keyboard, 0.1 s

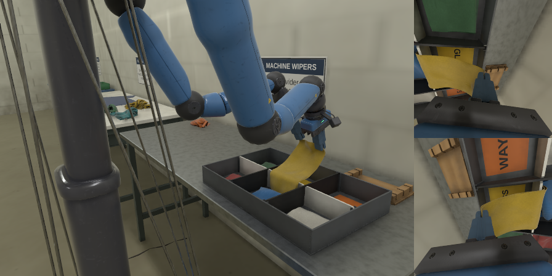R 372 338 978, 28 93 26, -80 37 -48, 3. L 329 329 1071, 43 90 -1, 80 -37 48, 2. Base. Camera 512, -1 29 96, 100 5 0

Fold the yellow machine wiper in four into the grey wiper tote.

R> d4 f7 w2 x3 L> d4 f8 w2 x2
